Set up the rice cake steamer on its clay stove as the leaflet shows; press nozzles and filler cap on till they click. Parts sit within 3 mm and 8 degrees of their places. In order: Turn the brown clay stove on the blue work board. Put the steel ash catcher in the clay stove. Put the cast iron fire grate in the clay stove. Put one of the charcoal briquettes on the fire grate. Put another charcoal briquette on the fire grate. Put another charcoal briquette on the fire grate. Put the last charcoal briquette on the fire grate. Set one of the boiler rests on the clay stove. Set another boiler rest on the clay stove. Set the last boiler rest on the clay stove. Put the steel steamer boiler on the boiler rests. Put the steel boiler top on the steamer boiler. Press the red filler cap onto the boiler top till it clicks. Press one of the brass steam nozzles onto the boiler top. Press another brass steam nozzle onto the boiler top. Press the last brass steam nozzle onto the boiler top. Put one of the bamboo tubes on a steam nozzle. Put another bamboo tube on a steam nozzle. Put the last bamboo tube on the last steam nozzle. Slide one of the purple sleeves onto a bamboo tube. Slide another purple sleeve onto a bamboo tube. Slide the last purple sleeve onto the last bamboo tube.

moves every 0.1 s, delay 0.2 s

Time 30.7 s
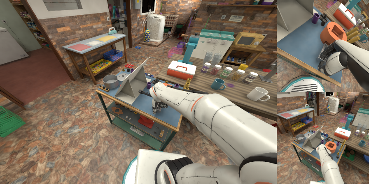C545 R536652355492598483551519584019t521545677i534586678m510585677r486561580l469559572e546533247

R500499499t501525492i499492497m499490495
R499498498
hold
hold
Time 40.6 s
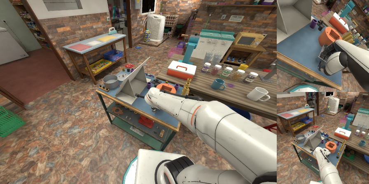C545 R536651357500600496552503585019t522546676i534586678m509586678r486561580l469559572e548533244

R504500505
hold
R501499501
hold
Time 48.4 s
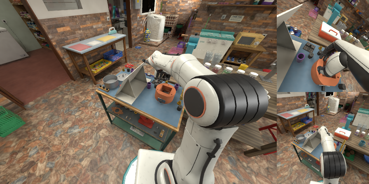C545 R547626415495600503566501575033t521539677i534594678m509593678r486557594l470555584e542538286

R506502536501483500500
R506503535501483500500
R507505535501483499500
R506507536501482499500
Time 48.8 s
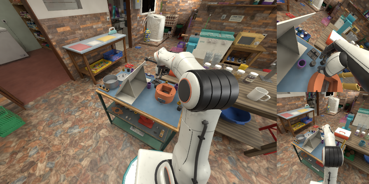C545 R549627431496600500544501590033t521539677i534594678m509593678r486557594l470555584e544543298

R506510537501482499500
R506515535502483499500
R505520532502484500500
R504523522502490500500
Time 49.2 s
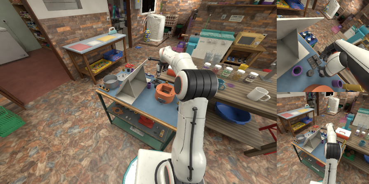C545 R552631446499600498518502598033t521539677i534594678m509593678r486557594l470555585e547554313

R502521512502495501500
R500512504502498501500
hold
hold
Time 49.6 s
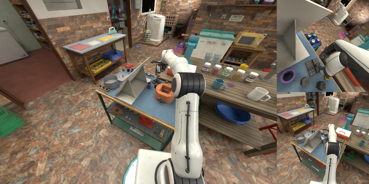C545 R553640455499600499504501600033t521539677i534594678m509594678r486557594l470555585e549560320

hold
hold
hold
R500499498
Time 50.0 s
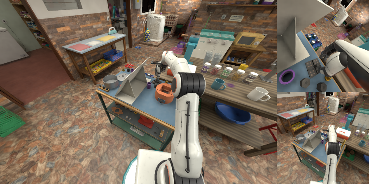C545 R553640455499600500504500600033t521539677i534594678m509594678r486557594l470555585e549560319

hold
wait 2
R499510497t500505500i500494500m499494500
R497521496
R498525496500500499500t500505500i500494500m500494500
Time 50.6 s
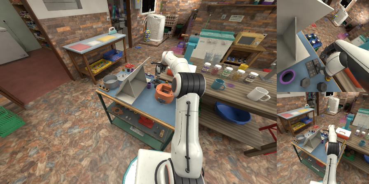C545 R553641455499600500504500600033t521539677i534593678m509593678r486557594l470555585e549560319

R499521497t500504500i500494500m500494500
R500513498t500504500i500494500m500494500
Rt500504500i500494499m500494499
Rt500504500i500494499m500494499
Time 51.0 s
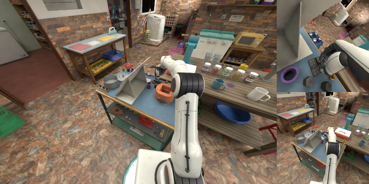C545 R552651453500600500504501600018t521546677i534585679m509584678r486557594l470555585e549561320

Rt500504500i500495500m500495500
Rt500505500i500496500m500500499
R500499499t500505500i500495500m500501499
Rt500502499i500499500m500496499
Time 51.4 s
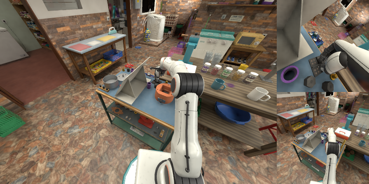C545 R552651453500600500504500600007t521550677i534578678m509580679r486557594l470555585e549561320

Rt500505498i499499499m500493499r500500497l500501498
Rt501507497i499499498m500493498r500500496l501501496
Rt501508498i499497499r500500496
Rr500500496l501501496
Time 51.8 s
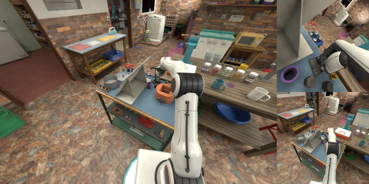C545 R552651454500600500504500600004t521551677i533575677m509579679r486557592l469556583e549561320

Ri500498500m499494498r500500496l501501497
Rt500508498r500501496l501501497
Rr500501496l500501497
R500497499
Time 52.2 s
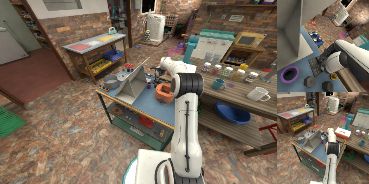C545 R552651454500600500504500600003t522552677i533574677m509579679r486557587l470557578e549561320

R500488500r499501496l500501497
R500476499
R502461495501499500500t500509497i499497499m500494497r499501497l500501497
R503453487500498500500t500510497m500493497r500502498
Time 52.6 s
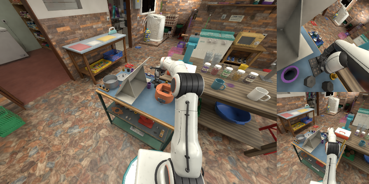C545 R552647453500600500504500600003t522552677i534575678m509578679r486559582l469559574e549560319

R505454476500498500500
R507461466500497500500t500511497i499496499m500492497r500502499
R509468458499496500500m499492496
R509473454499495501500
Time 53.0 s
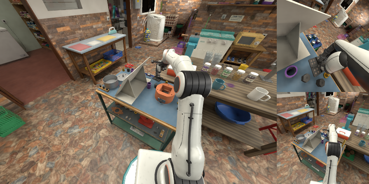C545 R553631446500600501502499600002t522553676i533575678m509578679r486560580l469559572e549550308

R509477453499495501500
R509480452498495500500
R509483449498495500500
R510487449498495501500
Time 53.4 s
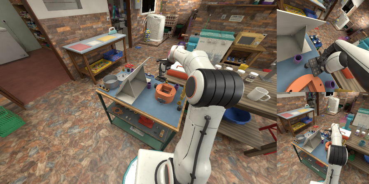C545 R557620427500600502495498600002t522553677i533575678m508578678r486561580l469559572e549539289

R510496451498495501500
R508505456498496500500
R506514469498497500500
R503517485
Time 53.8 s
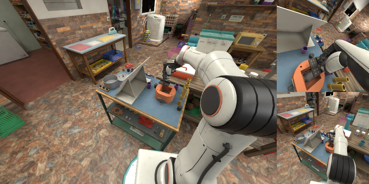C545 R561617406499600501487498599002t522553677i533575678m508577678r486561580l469559572e548534272

R501512495
R501503498
hold
hold
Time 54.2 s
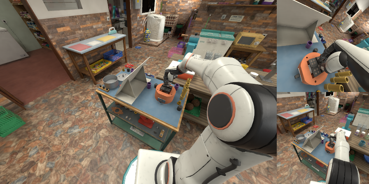C545 R562623400499600500486500599002t522553677i533575678m508577678r486561580l469559572e548534270

R500499499499500500500
R499500500496499498500
R499501501493498497500
R499502502492498496500t499510497m500493497
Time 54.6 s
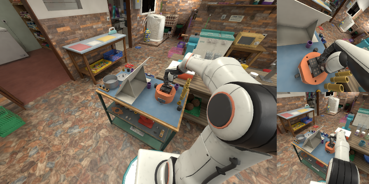C545 R562623400499600499485501599002t522553677i533575678m508577678r486561580l469559572e548534272

R500503501492498497500
R499503500495498498500
R500503500
R500503500
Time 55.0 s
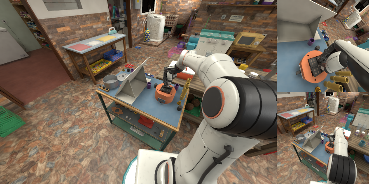C545 R562625400504599487483514598002t522553677i533575678m508578679r486561580l469559572e549535278

R500501502
R499500503
R499499503501500500500
R499499502502500500500
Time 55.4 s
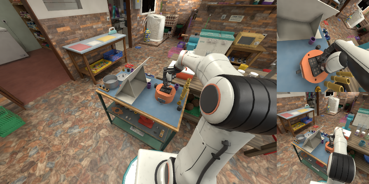C545 R561627401505599487482514597002t522553677i533575678m508578679r486561580l469559572e549536280

R500501499503501501500
R501503497504501501500
R501504496504500501500
R501503496504500501500t498511496i499496498
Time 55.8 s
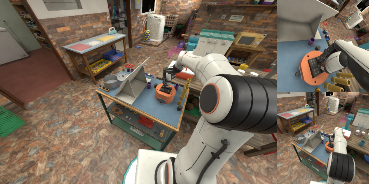C545 R561628402504599490483510598002t522553677i533575678m508578679r486561580l469559572e549535278

R501503497504500501500
R501503497503501501500
R500503497503501501500
R500503496503500501500
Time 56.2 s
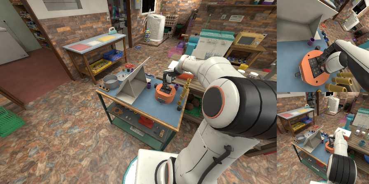C545 R561630401503600495483505598002t521553676i534574678m508578679r486561580l469559572e549535276

R501503496
R501503497502500501500
R500504497503500501500
R501504497503500501500
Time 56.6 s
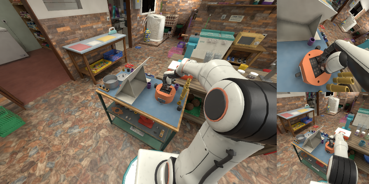C545 R562632400502600498483502599002t521553676i534574678m508578679r486561580l469559572e549534274

R501504497503500500500
R501504497502500500500
R500503498
R500503499
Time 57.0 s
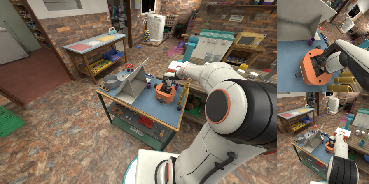C545 R562635400501600503483497599002t521553676i534574678m508578679r486561580l469559572e548534273

R500504499
R500503499
R500502499
hold
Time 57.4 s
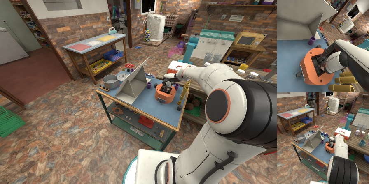C545 R562637400501600503483497599002t521553676i533574677m508577678r486561580l469559572e549534273

R500498499
hold
hold
hold
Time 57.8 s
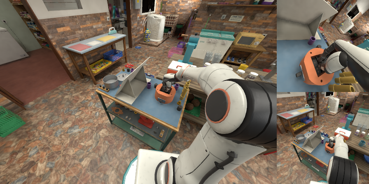C545 R562637400501600503483497599003t521552677i534574678m508578679r486561580l469559572e549534273

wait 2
R500500499t499507498i500498499m500495498
R500501499t500502500i500499500m500499500
Rt500499500i500501500m500501500
Rt500499500i500502500m500502500
Rt500498500i500503500m500502500
Rt500498500i500503500m500503500
R500499499t500495499i500508500m500507499r500499502l500499502
R500497499t500497499i500508500m500507499r500499505l501496504
R501491500t500499500m500504500r500498505l500499506
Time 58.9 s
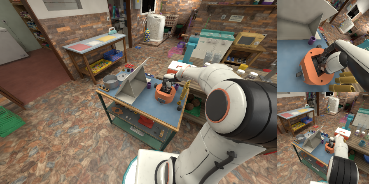C545 R562637400501600503483497599011t521549676i534579677m508582678r486561580l469559573e549534274

R501484500i500502501r500498509l501499504
R500480499m501499500l500501505
R500480499r500499507
R500487499m500499500r500500503l500500502
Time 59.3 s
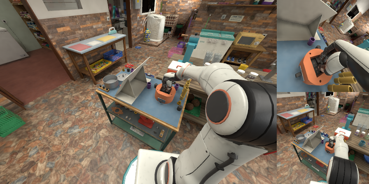C545 R562633400501600503483497599017t521547676i534585678m508586678r486558589l469557578e548534272

Rr500500502l500500502
hold
Rl501499502
Ri500501500
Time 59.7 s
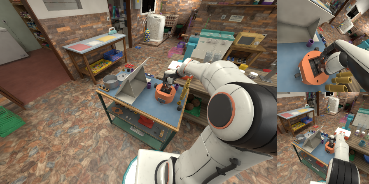C545 R562629400501600503483497599016t521548676i534585678m509585678r486558593l469557582e548534271

Rt500493502i500510502m500496496
Rt499475504i498530504m498481479l501499501
Rt500454502i493547502m499475454
Rt501450497i493546497m501486443
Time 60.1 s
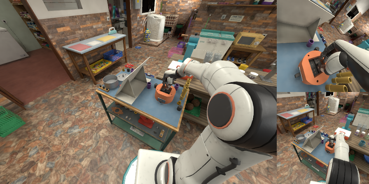C545 R562629400501600503483497599029t521538679i534599681m507577670r486557594l470556584e548534271

Rt501463495i490531494m502499456
Rm501502477
hold
hold
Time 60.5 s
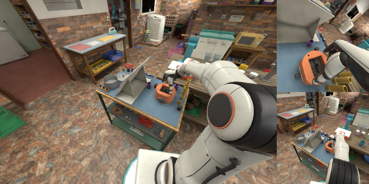C545 R562629400501600503483497599097t521486676i522647677m509563608r486557594l470555584e548534271

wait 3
R501495500t500508502i500497501
R501491501t500513501i500492501
R501489502500499500500t500516501i500488501
R500489503500498501500t500512500i500488500
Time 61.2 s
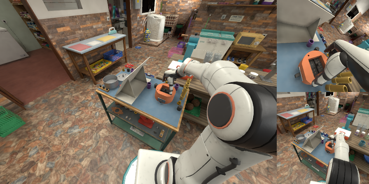C545 R562627400501600503483497599089t521492677i521642678m509562605r486557594l470555584e548534271

R501490505500497501500t500512500i500489500
R502491507499497501500t500513500i500488500
R503492510499495501500t500512500i500488500
R504493513499494502500t500511500i500489500
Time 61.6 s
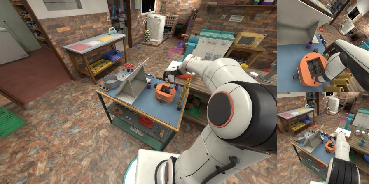C545 R562623402500600503480497598066t521507677i522628678m509562605r486557594l470555584e549534273

R504494514499494502500t500509495i500488494
R504494514500494502500t500509489i500488487
R503496514500494502500t501508485i502488480
R503499514499494502500t500504490i502492485
